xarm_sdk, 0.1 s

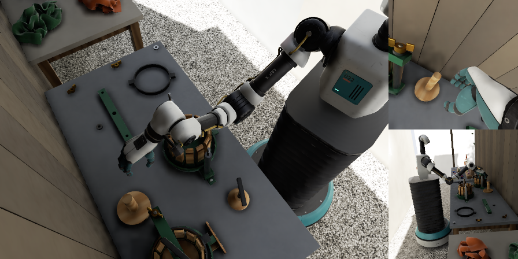R 646 -360 199, 18 2 -98, 93 -34 17, 49, tips 15 15 124, 21 79 125, 4 79 125, -12 80 122, -28 82 109. Base. Camera 785 21 1104, -35 -33 -87, -68 74 -1
arm.set_servo_cartesian([645.5, -359.7, 198.8, 170.3, -4.4, 70.6])
arm.set_gripper_position(432)
arm.move_thumb(14.8, 15.0, 124.4)
arm.move_index(21.1, 78.7, 125.4)
arm.move_middle(4.4, 78.8, 125.3)
arm.move_ring(-12.2, 79.5, 121.8)
arm.move_little(-27.6, 81.6, 109.5)
base.move(0.0, 0.0, 0.0)

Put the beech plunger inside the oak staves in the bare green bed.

arm.set_servo_cartesian([645.9, -360.1, 198.5, 170.2, -4.4, 70.7])
arm.set_gripper_position(434)
arm.move_thumb(14.9, 15.6, 124.4)
arm.move_index(21.1, 78.5, 125.5)
arm.move_middle(4.3, 79.4, 125.3)
arm.move_ring(-12.2, 79.3, 121.7)
arm.move_little(-27.5, 81.5, 109.5)
base.move(3.3, -40.1, 1.5)
